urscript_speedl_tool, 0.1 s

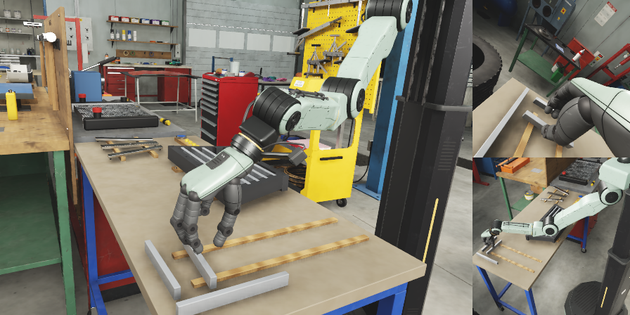R -33 323 591, -4 100 -1, -90 -4 -43, 24, tips 19 35 149, 31 78 150, 8 78 150, -13 49 80. Base. Camera 398, 1 28 96, 100 -5 0

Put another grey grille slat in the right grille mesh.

speedl(in_tool([0.035, 0.014, 0.026, -0.02, 0.01, 0.08]), a=5)
rq_move(201)
set_thumb([0.000, 0.000, 0.000])
set_index([0.000, 0.000, 0.000])
set_middle([0.000, 0.000, 0.000])
set_ring([0.000, 0.000, 0.000])
set_base([0.000, 0.000, 0.00])
